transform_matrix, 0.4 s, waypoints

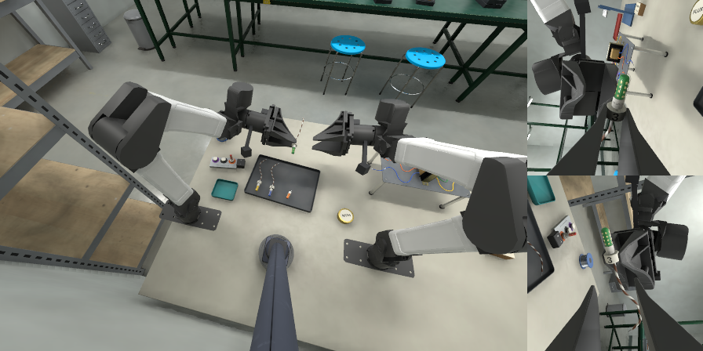R 286 -52 196, 0 99 -15, 3 15 99, 35. L 280 17 186, -1 -99 -13, -2 13 -99, 16. Camera -95 15 629, 49 11 -86, 22 -97 0
right matrix: -1.000 0.030 -0.001 0.286 0.003 0.146 0.989 -0.052 0.030 0.989 -0.146 0.196; gripper: 0.035
left matrix: -1.000 -0.015 -0.008 0.280 0.006 0.131 -0.991 0.017 0.016 -0.991 -0.130 0.186; gripper: 0.016

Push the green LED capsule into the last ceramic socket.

right matrix: -1.000 -0.012 0.010 0.311 0.002 0.525 0.851 -0.147 -0.016 0.851 -0.525 0.217
left matrix: -1.000 0.028 -0.012 0.239 0.025 0.541 -0.841 -0.017 -0.017 -0.841 -0.541 0.144; gripper: 0.012
